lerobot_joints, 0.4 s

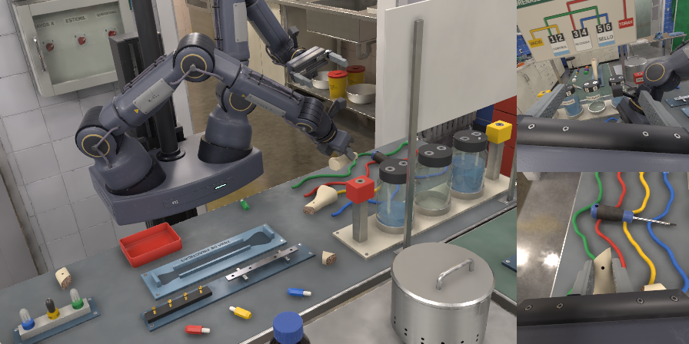R joints -57 73 -1 68 37 31 105, 322 396 87, -12 64 -76, 98 20 1, 27. L joints 74 -15 -26 140 74 91 17, 238 399 306, 100 -4 -8, -6 -96 -27, 110. Torso joints 538. Base. Camera 1340 -429 741, -78 41 -47, 51 86 -9
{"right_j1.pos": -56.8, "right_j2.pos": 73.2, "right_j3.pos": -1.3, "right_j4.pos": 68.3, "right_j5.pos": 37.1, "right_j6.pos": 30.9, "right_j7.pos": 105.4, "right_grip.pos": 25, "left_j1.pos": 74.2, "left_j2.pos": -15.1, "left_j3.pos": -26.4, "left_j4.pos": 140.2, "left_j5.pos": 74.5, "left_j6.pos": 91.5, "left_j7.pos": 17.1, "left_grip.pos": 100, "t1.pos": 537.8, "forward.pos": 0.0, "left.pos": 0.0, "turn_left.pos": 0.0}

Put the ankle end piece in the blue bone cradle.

{"right_j1.pos": -51.0, "right_j2.pos": 59.6, "right_j3.pos": -0.4, "right_j4.pos": 84.3, "right_j5.pos": 37.4, "right_j6.pos": 29.7, "right_j7.pos": 100.6, "right_grip.pos": 0, "left_j1.pos": 74.2, "left_j2.pos": -15.1, "left_j3.pos": -26.4, "left_j4.pos": 140.2, "left_j5.pos": 74.5, "left_j6.pos": 91.5, "left_j7.pos": 17.1, "left_grip.pos": 100, "t1.pos": 537.7, "forward.pos": -0.1, "left.pos": 0.0, "turn_left.pos": 0.0}
